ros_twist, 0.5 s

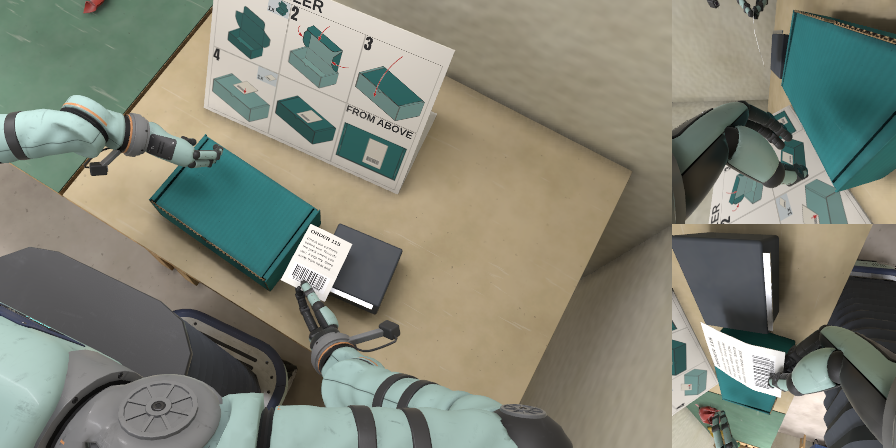R 273 -230 145, 65 76 -5, -15 7 -99, 0, tips 13 35 105, 18 43 106, 4 45 105. L 419 37 135, 61 -9 -79, 6 100 -6, 32, tips 13 -17 105, 18 -62 105, 3 -62 106. Camera 105 -354 1050, 30 13 -95, 42 -91 1

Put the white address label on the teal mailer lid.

right_twist: {linear: {x: 0.128, y: 0.177, z: 0.021}, angular: {x: -0.18, y: 0.12, z: -0.15}}
right_gripper: {position: 0.000}
right_thumb: {thumb_x: 0.000, thumb_y: 0.000, thumb_z: 0.000}
right_index: {index_x: 0.000, index_y: 0.000, index_z: 0.000}
right_middle: {middle_x: 0.000, middle_y: 0.000, middle_z: 0.000}
left_twist: {linear: {x: 0.000, y: -0.001, z: 0.000}, angular: {x: 0.00, y: 0.00, z: 0.00}}
left_gripper: {position: 0.032}
left_thumb: {thumb_x: 0.000, thumb_y: 0.000, thumb_z: 0.000}
left_index: {index_x: 0.000, index_y: 0.000, index_z: 0.000}
left_middle: {middle_x: 0.000, middle_y: 0.000, middle_z: 0.000}
